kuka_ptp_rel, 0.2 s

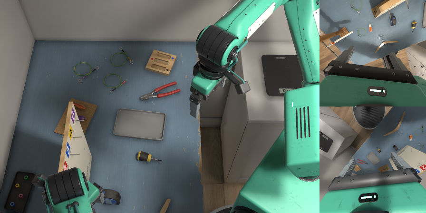R joints 137 19 -85 104 -42 97 -90, 350 3 552, 0 0 -100, 0 100 0, 110. L joints -4 118 23 115 123 -93 32, 428 418 434, 0 0 -100, 0 -100 0, 110. Torso joints 659. Base. Camera 92 532 1445, 32 -41 -85, -79 -62 0

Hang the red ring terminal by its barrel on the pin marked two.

R: PTP_REL {A1 0.11, A2 0.07, A3 0.08, A4 0.16, A5 0.10, A6 -0.03, A7 0.13}
L: PTP_REL {A1 0.26, A2 -0.09, A3 -0.03, A4 0.18, A5 0.01, A6 -0.11, A7 0.13}
SET_base({forward 23.5, left -8.3, turn_left 3.30})
